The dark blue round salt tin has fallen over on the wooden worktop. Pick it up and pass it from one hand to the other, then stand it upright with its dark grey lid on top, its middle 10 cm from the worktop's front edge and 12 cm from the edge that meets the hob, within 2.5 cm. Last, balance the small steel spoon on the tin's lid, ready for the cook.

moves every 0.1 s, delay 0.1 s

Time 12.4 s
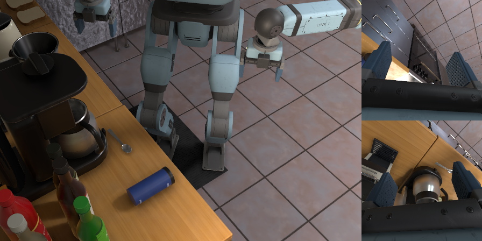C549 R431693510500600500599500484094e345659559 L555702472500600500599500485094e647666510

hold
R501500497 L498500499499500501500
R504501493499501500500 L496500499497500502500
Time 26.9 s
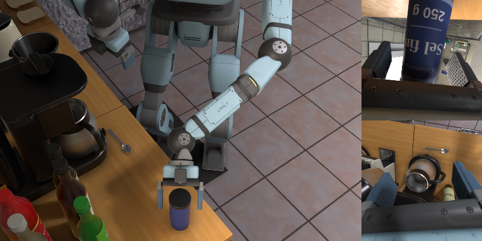C549 R453672459499594534580521444094e391631521 L498742383499550413600500499094e569698491

L501491513e516496497
L500486522
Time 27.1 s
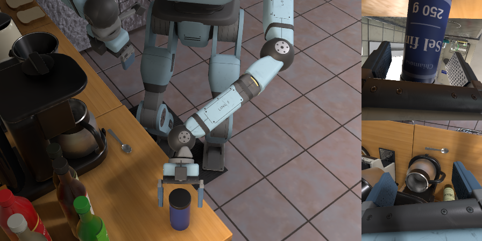C549 R453672459499594534580521444094e391631521 L498740386499550413600500499094e573698490

L498483530502499500500
L493484537504497501500
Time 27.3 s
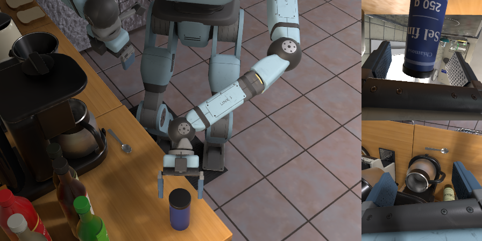C549 R453672459499594534580521444094e391631521 L498736392500551414600500500094e578697490

L487488540505494502500
L482495541507491502500e492501500
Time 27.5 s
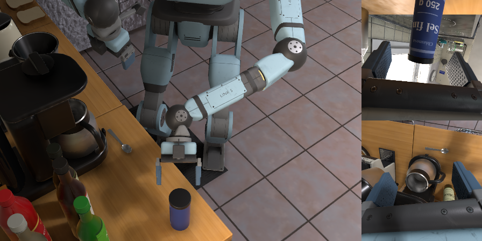C549 R453672459499594534580521444094e391631521 L496733401502554416600502504094e580698490

L476501541509489503460
L473503541511487503460
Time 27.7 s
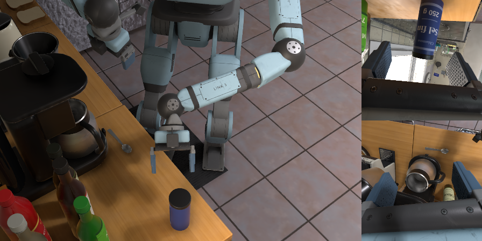C549 R453672459499594534580521444094e391631521 L490733410508559420599504512094e577699491

L472505542512487504460
L472505542511487504472
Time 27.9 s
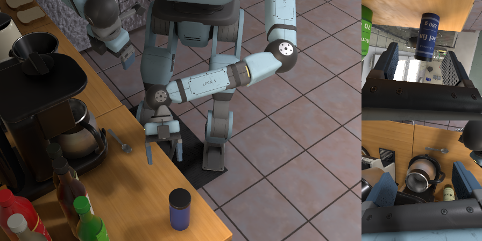C549 R453672459499594534580521444094e391631521 L484734419513567427597505523054e570701492

L472508542511487503500e467508508
L471509540511487503500e466507509
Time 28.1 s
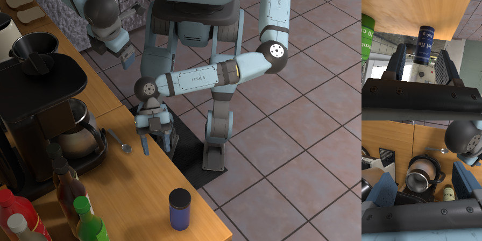C549 R453672459499594534580521444094e391631521 L478736428518573434594506532045e563703493

L470512538511487504500e463509511
L469516537510487504500
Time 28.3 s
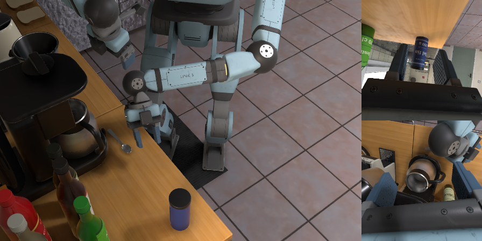C549 R453672459499594534580521444094e391631521 L471738437522579442590505542045e555705496

R500500500 L468518536510488503500
L468519536510488503500
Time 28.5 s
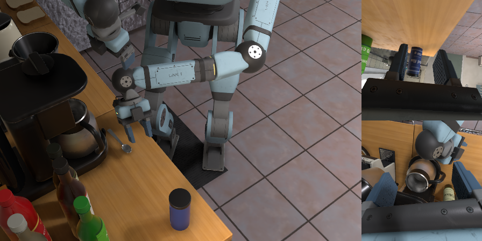C549 R453672459499594534580521444094e391631521 L464742445525583451586504551045e547708500

L470517533509489503500
L474515529508491503500
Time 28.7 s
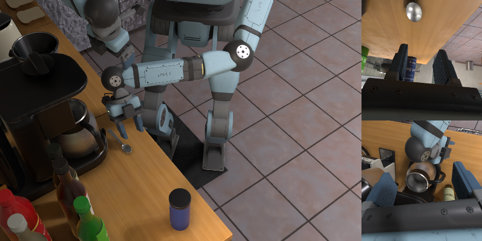C549 R453672459499594534580521444094e391631521 L457746452527587459581502559045e539710504

L481511522507493503500
L488507514504495502500e487500507
